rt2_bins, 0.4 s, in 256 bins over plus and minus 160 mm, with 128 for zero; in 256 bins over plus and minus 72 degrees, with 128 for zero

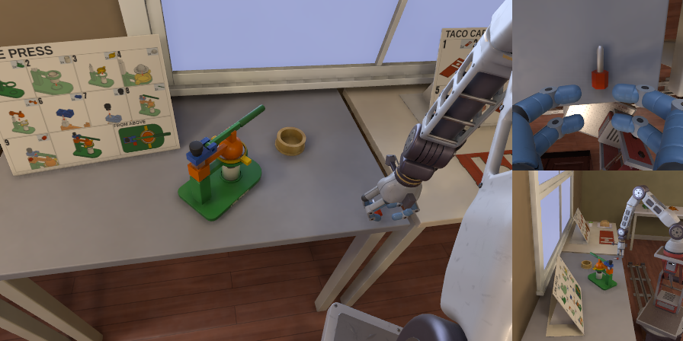R 159 -468 885, 0 0 -100, -90 -44 0, 30, tips 18 -23 131, 18 23 130, -18 23 131, -18 -23 131. Base. Camera 351 78 1565, 18 -62 -76, -93 -35 6

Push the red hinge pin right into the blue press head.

0 127 129 126 128 128 127 194 128 128 128 128 128 128 128 128 128 128 128 128 128 128 128
